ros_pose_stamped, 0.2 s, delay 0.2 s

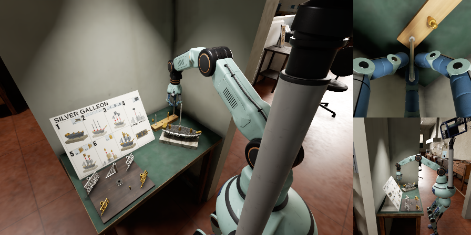R 612 -169 116, 0 0 -100, 98 21 0, 10, tips 0 -14 145, 11 6 145, -11 6 145. Base. Camera -75 465 705, 58 -56 -60, -67 -74 5
pose: {position: {x: 0.6117, y: -0.1690, z: 0.1156}, orientation: {x: 0.630, y: 0.777, z: 0.000, w: 0.001}}
gripper: {position: 0.0098}
thumb: {thumb_x: 0.0000, thumb_y: -0.0140, thumb_z: 0.1454}
index: {index_x: 0.0110, index_y: 0.0064, index_z: 0.1447}
middle: {middle_x: -0.0105, middle_y: 0.0060, middle_z: 0.1448}
base: {forward: 0.0000, left: 0.0000, turn_left: 0.000}

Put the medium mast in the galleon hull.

pose: {position: {x: 0.6109, y: -0.1691, z: 0.1130}, orientation: {x: 0.630, y: 0.777, z: 0.000, w: 0.002}}
gripper: {position: 0.0147}
thumb: {thumb_x: 0.0000, thumb_y: -0.0137, thumb_z: 0.1467}
index: {index_x: 0.0119, index_y: 0.0070, index_z: 0.1468}
middle: {middle_x: -0.0115, middle_y: 0.0066, middle_z: 0.1470}
